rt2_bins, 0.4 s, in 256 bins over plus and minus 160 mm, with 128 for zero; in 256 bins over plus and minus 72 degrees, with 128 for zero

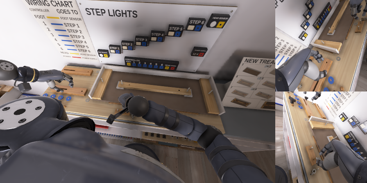R 296 193 956, 0 0 -100, 53 85 0, 8, tips 15 30 124, 15 63 125, 6 44 74, -10 40 66, -22 39 59. L 237 531 1018, 0 0 -100, -96 29 0, 35, tips 15 -22 124, 24 -72 125, 7 -72 125, -10 -40 66, -21 -39 59. Base. Head 26 56. Camera 114 31 1469, 50 25 -83, 44 -90 0

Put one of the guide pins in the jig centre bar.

0 127 128 122 128 128 128 234 128 128 128 128 128 128 128 128 128 128 128 128 128 128 128 128 128 128 128 128 128 162 128 128 128 128 128 128 128 128 128 128 128 128 128 128 128 128 128 128 128 128
